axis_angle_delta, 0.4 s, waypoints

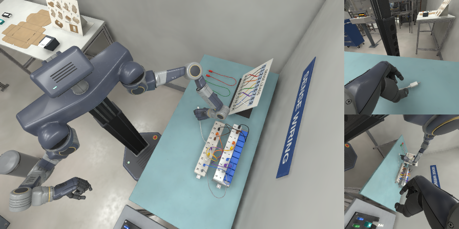R 280 -302 348, 56 10 -82, -18 98 0, 14, tips 15 26 124, 15 68 125, 6 43 74, -10 40 66, -22 39 59. L 278 465 48, -39 30 -87, 62 78 0, 14, tips 15 -26 124, 15 -67 125, 7 -43 74, -10 -40 66, -21 -39 60. Base. Camera 664 17 1222, -39 23 -89, 69 71 -12

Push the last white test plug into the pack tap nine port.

right position: 0.1 0.0 0.0; rotation: 0.93 0.33 0.15 0.1; gripper: 1.4; thumb: 0.0 0.0 0.0; index: 0.0 0.0 0.0; middle: 0.0 0.0 0.0; ring: 0.0 0.0 0.0; little: 0.0 0.0 0.0
left position: -1.5 1.4 -0.6; rotation: 0.05 0.08 1.00 0.5; thumb: 0.0 0.0 0.0; index: 0.0 0.0 0.0; middle: 0.0 0.1 -0.1; ring: 0.0 0.0 0.0; little: 0.0 0.0 -0.1
base: 0.0 0.0 0.0
